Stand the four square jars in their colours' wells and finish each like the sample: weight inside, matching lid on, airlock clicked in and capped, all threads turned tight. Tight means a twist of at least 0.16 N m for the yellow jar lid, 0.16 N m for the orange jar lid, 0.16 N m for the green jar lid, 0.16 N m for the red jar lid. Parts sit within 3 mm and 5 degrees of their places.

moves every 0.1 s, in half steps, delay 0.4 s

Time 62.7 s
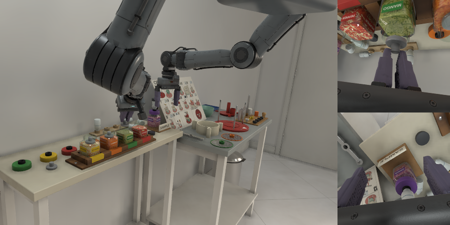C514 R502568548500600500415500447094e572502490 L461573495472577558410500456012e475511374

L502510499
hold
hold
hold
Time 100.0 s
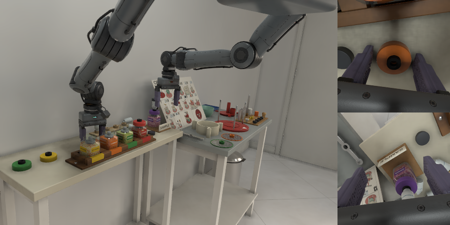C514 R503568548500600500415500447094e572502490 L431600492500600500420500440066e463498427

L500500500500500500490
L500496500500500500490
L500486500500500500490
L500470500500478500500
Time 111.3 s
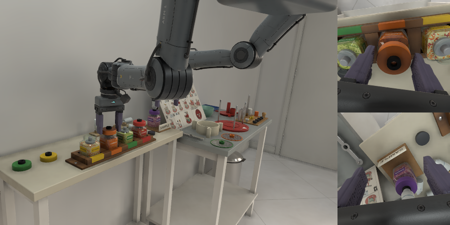C514 R503568548500600500415500447094e572502490 L451580475500600500427500431062e501518400

L500500500500394500500
L502500499500396500500
L498500501500396500500
L500500500500396500500e495492537
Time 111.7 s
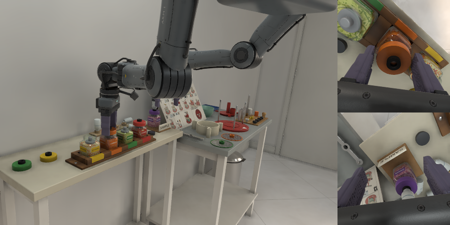C514 R503568548500600500415500447094e572502490 L451580475500600501500501400062e501518402

L501500502500396500500e497494532
L501500502500396500500e499496516
L499500498500394500500e499498507
L499500498500396500500e499498503
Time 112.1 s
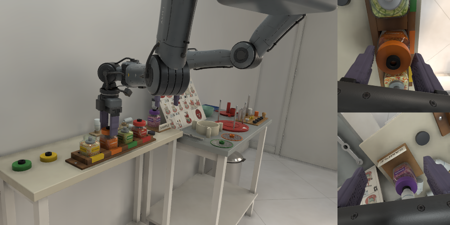C514 R503568548500600500415500447094e572502490 L451580475499600501573501432062e500517407

L500500500502396499500e499500498
L500500500502408499500e498502496
L502500499500448500500
L500500500
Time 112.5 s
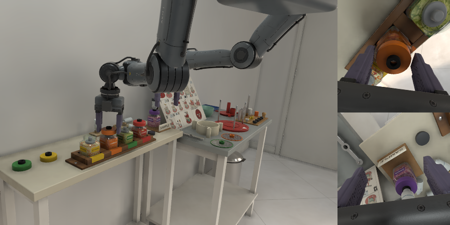C514 R503568548500600500415500447094e572502490 L451580475499600501600501506062e500516412

hold
hold
L500500500500500500460
L500500500500500500460
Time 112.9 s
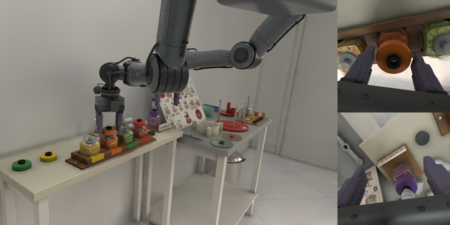C514 R503568548500600500415500447094e572503490 L451580475499600500583501556062e500517412

L500500500500500500460
L500500500500500500460
L500500500500500500490
L500500500500500500490
L500500500500514500490
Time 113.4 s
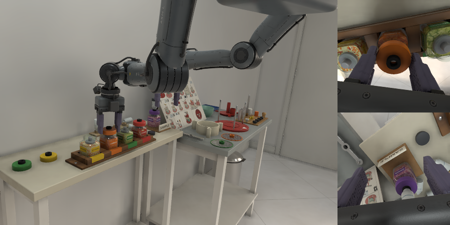C514 R503568548500600500415500447094e572503490 L451580475499600500583501556054e500516412

L500500500500552500500
L500500500500588500500
L502500499500602500500
L502500499498604501500
L500502500498604501500
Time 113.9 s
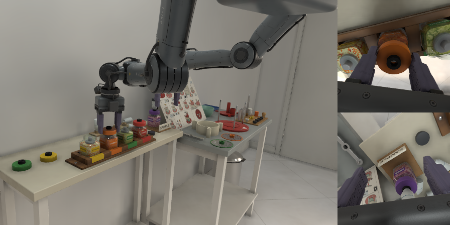C514 R502568548500600500415500447094e572503490 L451580475499600500588501547053e500517411

L500502500499604498500
L500502500500602500500
L502502499498602501500
L502502499498602501500
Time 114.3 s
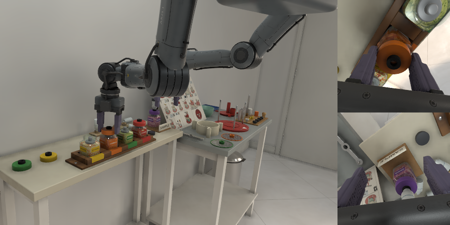C514 R502568548500600500415500447094e572503490 L451580475499600500596501471053e500518405

L502502499500602500500
L502502499500602500500
L502502499498602501500
L502502499498604501500
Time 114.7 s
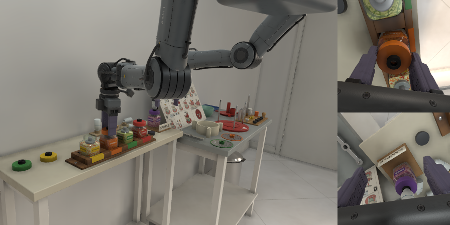C514 R502568548500600500415500447094e572503490 L451580475499600500555501416053e501518401

L500502500500602500500
L500502500498602501500
L502502499498602501500
L500502500500604500500
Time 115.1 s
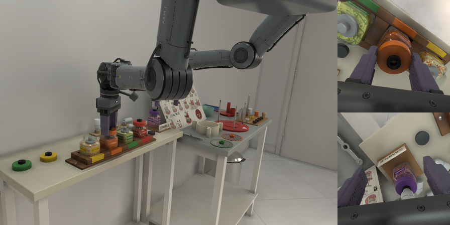C514 R502568548500600500415500447094e572503490 L451581475499600501479500402053e501519399

L500502500500604500500
L500502500498602501500
L500502500499602503500e477496508
L500502500501602502500
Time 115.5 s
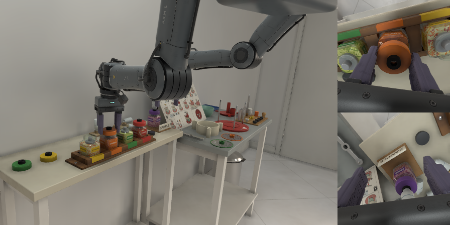C514 R502568548500600500415500447094e572503490 L451581475500600501410500456053e500519399

L500502500500604500500
L500502500498602501500
L500502500501602502500
L500502500501602502500
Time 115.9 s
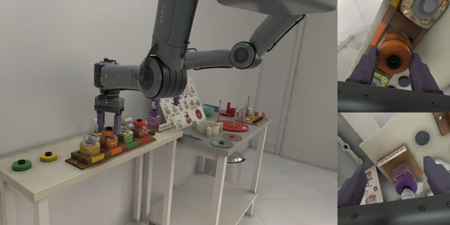C514 R502568548500600500415500447094e572503490 L451581475500600500406499534053e498518401

L500502500500602500500e466492503
L500502500500602500500e482496500
L500502500501596502500e496500495
L501502502501572502500
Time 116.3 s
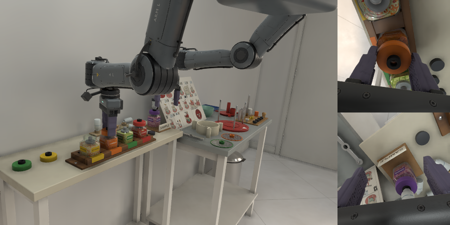C514 R502568548500600500415500447094e572503490 L451581475499600500459499591053e492517404

L501502502500548500500e497500495
L501502502500540500500e507500497
L503502501502538499500
L502502499502540499500e499500498
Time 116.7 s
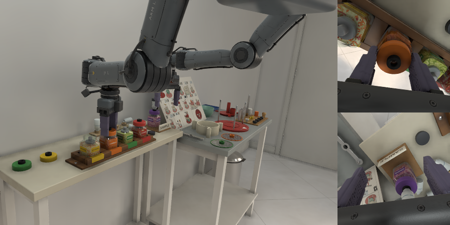C514 R503568548500600500415500447094e572502490 L451581475499600500531500595053e488516405

L503500501500538500500e504500498
L503500501500526500500
L501500502502518499500
L503500501500516500500
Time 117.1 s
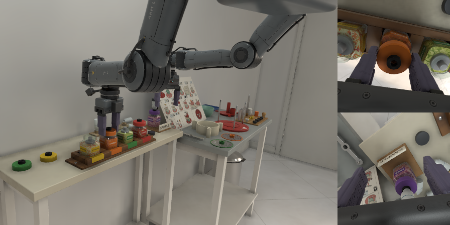C514 R502568548500600500415500447094e572502490 L451581475499600500556500583053e488516405

L500500500500500500500
hold
hold
hold
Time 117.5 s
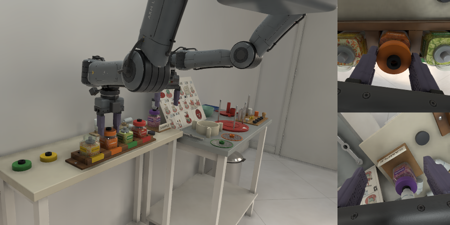C514 R502568548500600500415500447094e572502490 L451581475499600501572500569053e488516404

hold
L500500500500498500500
L500500500500488500500
L500500500500480500500
L500500500500484500500
hold
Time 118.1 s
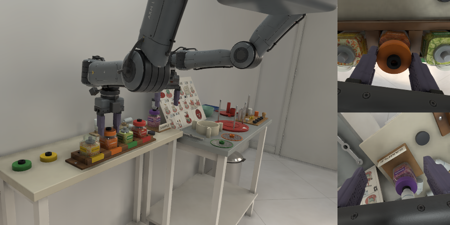C514 R503568548500600500415500447094e572502490 L451581475499600500572500570053e487516404

L500500500
hold
L500500500500500500513
hold
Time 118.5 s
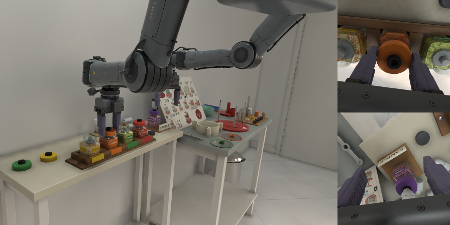C514 R503568548500600500415500447094e572502490 L451581475499600500564501577053e489516404

hold
hold
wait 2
L500498500
L500488500
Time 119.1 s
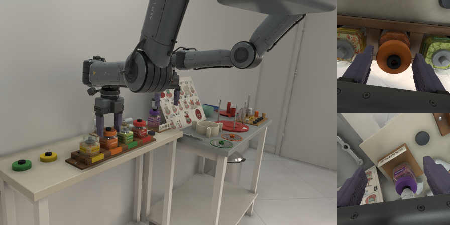C514 R503568548500600500415500447094e572502490 L451581475499600500564501577066e489516404

L497472499500494500500e537504518
L485452492502462499500e565504527
L470442479502426499500
L446464459500404500500
L424494450500394500500
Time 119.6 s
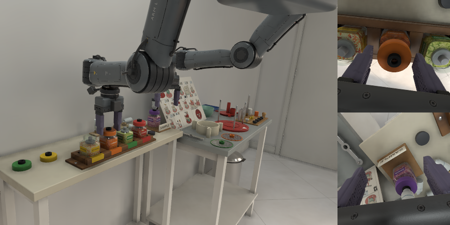C514 R502568548500600500415500447094e572502490 L450579475499600500563500577066e490516405

L415514445500392500500
L417524446500392500500
L417528446500392500500
L417528446500392500500
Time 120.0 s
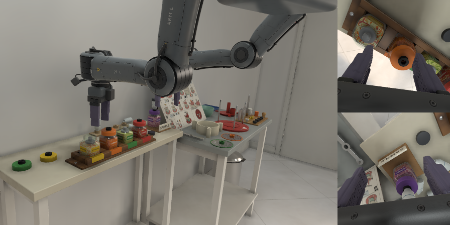C514 R503568548500600500415500447094e572502490 L444570470500600501520499598066e501517409

L417528446500392500500
L418528448500392500500
L418528448500392500500
L418528448500394500500
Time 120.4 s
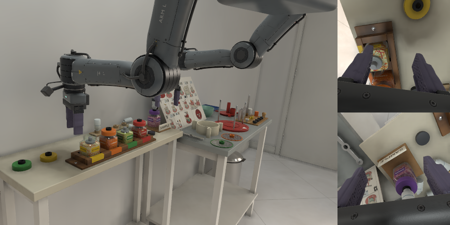C514 R503568548500600500415500447094e572502490 L423576456500600501432500574066e493517404

L422528450499398503500
L431530455499406503500
L453536469498430501500
L475538483500456500500
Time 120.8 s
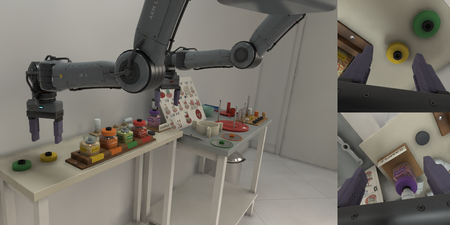C514 R503568548500600500415500447094e572502490 L405582444501600501400501499066e485515402

L489524494501480502500
hold
L501500502498500501500
hold
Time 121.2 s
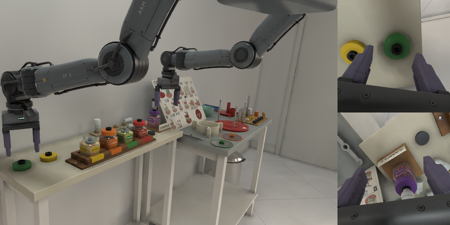C514 R502568548500600500415500447094e572502490 L392590436500600500419501441066e474512404

hold
hold
L500520500
L500538500
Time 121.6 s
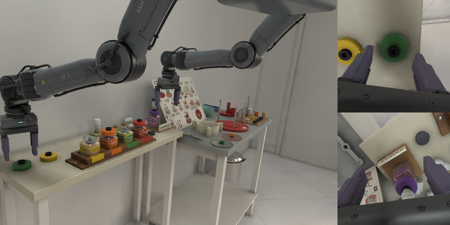C514 R503568548500600500415500447094e572502490 L391592435500600500423500436066e473511405

L500538500
L499528498
L500516500
hold
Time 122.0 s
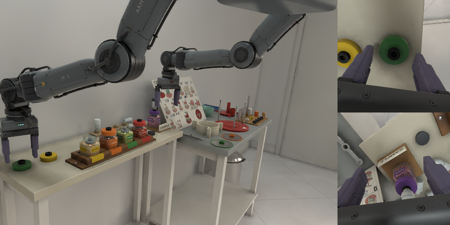C514 R503568548500600500415500447094e572502490 L392595435500600500423500436066e472511405

L500500500
hold
L502500499500500500460
L500500500500500500460
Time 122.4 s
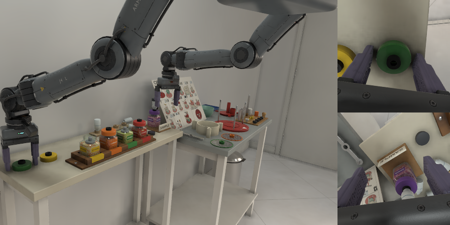C514 R503568548500600500415500447094e572502490 L392600435500600500423500437066e469509406

L500500500500500500460
hold
hold
L500502500502500499460
L500500500502500499490
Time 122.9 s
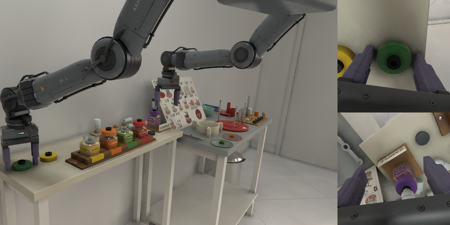C514 R503568548500600500415500447094e572502490 L392600435500600500423500437066e470509406

L500490500500500500490
L503476501500496500490
L508448507500472500500
L518426516500444500500
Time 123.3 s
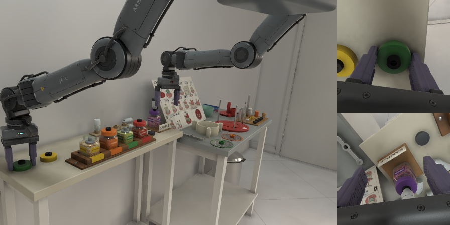C514 R503568548500600500415500447094e572502490 L391600435500600501423500436053e470509406

L539424531499426498500
L559434545499416498500
L573452557499414498500
L581468564499414498500
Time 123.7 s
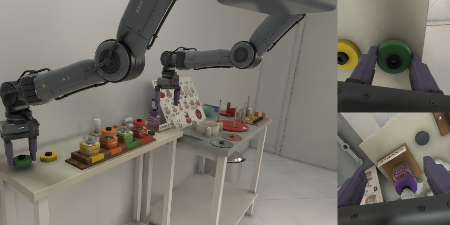C514 R502568548500600500415500447094e572502490 L392594436500600501429500430053e473511406

L581478566499416498500
L581482566499416498500
L583482565500416500500
L583482565500416500500
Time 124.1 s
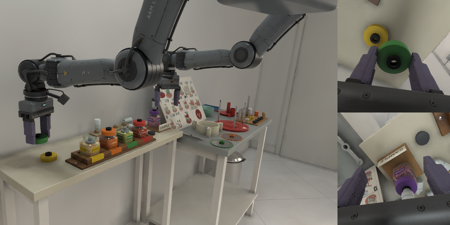C514 R502568548500600500415500447094e571502490 L402580443499600501474501403053e484515406

L581482566501416497500
L580480567501416497500
L580480567500414500500e484494512
L581482566500414500500e492496511
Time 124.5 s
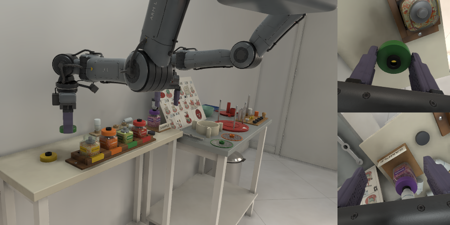C514 R502568548500600500415500447094e571502490 L422574459499600500546501411053e489516406

L581484564501416497500e500498515
L580488562501416497500e509498524
L572508559500420500500e529496537
L558530548500430500500e552498544
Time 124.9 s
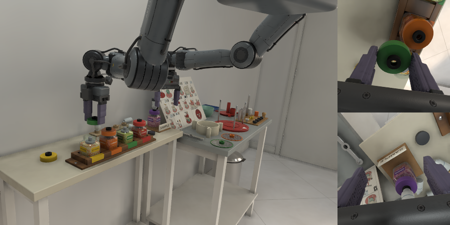C514 R502568548500600500415500447094e571502490 L438571472500600501587501450053e487515408

L536540530502448499500e561498540
L514540511502468499500e554498530
L503526501500484500500
L500510500
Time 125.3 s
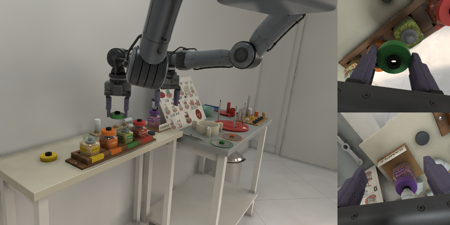C514 R502568548500600500415500447094e572502490 L458569488500600500598500520053e489514414

hold
hold
hold
hold
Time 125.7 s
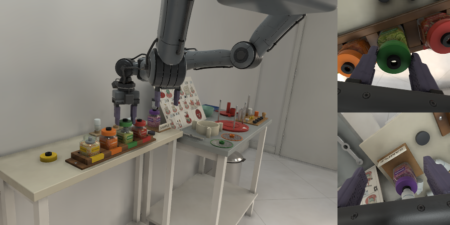C514 R503568548500600500415500447094e572502490 L463577492501600500589499546053e500514421

hold
L500504500
L501508502
L501510502
L500510500
hold
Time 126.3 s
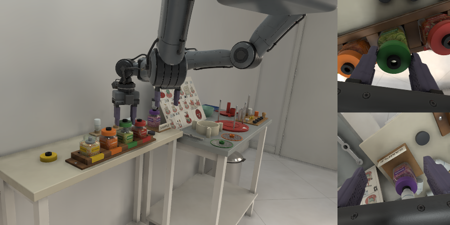C514 R503568548500600500415500447094e572502490 L463577492500600500589500546053e500514421

hold
hold
L499504498500524500500
L499504498500560500500
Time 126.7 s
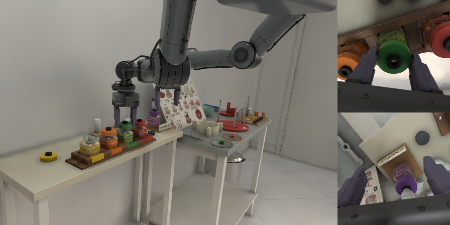C514 R503568548500600500415500447094e572502490 L463579492500600500589500546053e502513422

L499502498500582500500
L499502498501590502500
L500502500503592501500
L500502500500590500500
L499502498500588500500
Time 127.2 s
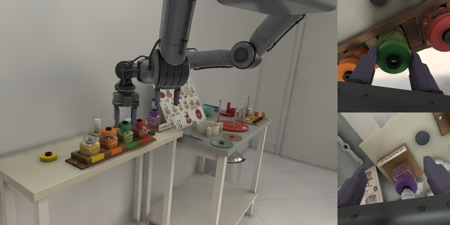C514 R503568548500600500415500447094e572502490 L463579492500600500597500526053e501514420

L499502498501590502500
L501502497501590502500
L499504498500590500500
L499504498500590500500
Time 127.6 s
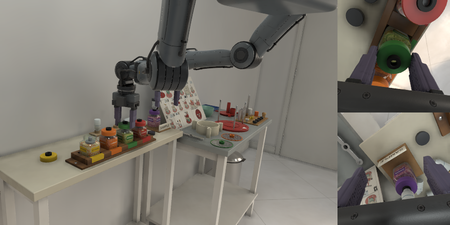C514 R503568548500600500415500447094e572502490 L463579492500600500591500459053e500516415

L499504498500588500500
L501502497501588502500
L501502497501590502500
L499504498500590500500
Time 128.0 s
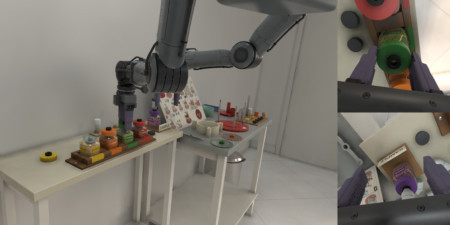C514 R503568548500600500415500447094e572502490 L463579492500600501552501414053e500516411

L499504498500588500500
L499504498500588500500
L501504497500588500500
L501504497500588500500
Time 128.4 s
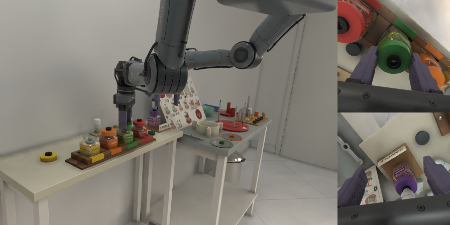C514 R502568548500600500415500447094e572502490 L463579492500600501477501403053e499517409

L501504497500590500500
L501504497500590500500
L499504498500588500500
L499504498500588500500
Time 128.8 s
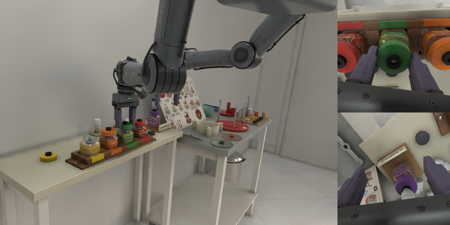C514 R502568548500600500415500447094e572502490 L463579492500600501421501439053e498517409

L501504497500588500500
L501504497500588500500
L499504498500590500500
L499504498500590500500
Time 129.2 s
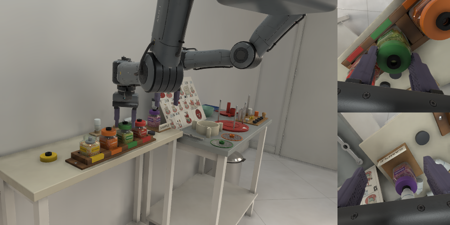C514 R502568548500600500415500447094e572502490 L463580492500600501400500503053e496516410

L499504498501588502500
L499502498501588502500
L499504498500588500500
L499504498500590500500
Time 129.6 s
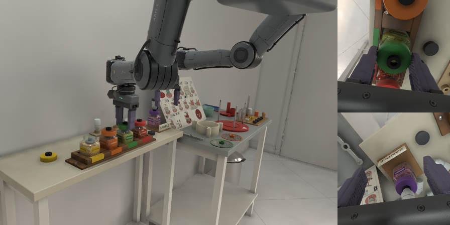C514 R502568548500600500415500447094e572502490 L463580492500600501419500559053e492515413

L499502498501590502500
L499502498501588502500
L499502498501588502500
L499504498500588500500
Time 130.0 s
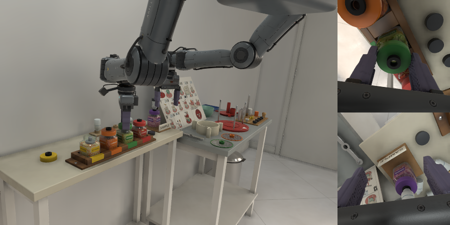C514 R502568548500600500415500447094e572502490 L463580492501600501484499599053e486513416

L499504498500588500500
L499502498500588500500
L499502498500588500500
L499504498500576500500
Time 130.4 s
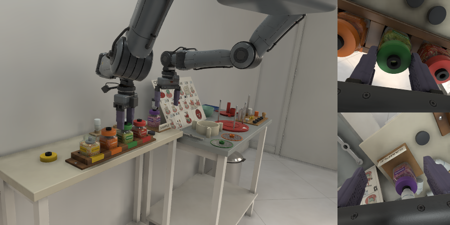C514 R502568548500600500415500447094e572502490 L463580492500600501550499586053e475509417

L499502498500542500500
hold
hold
L499502498500500500510
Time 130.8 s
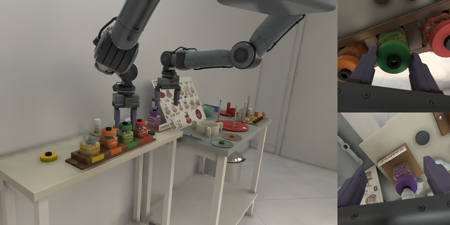C514 R503568548500600500415500447094e572502490 L463580492500600501594499535053e466505418

L499502498500500500509
hold
hold
hold
hold
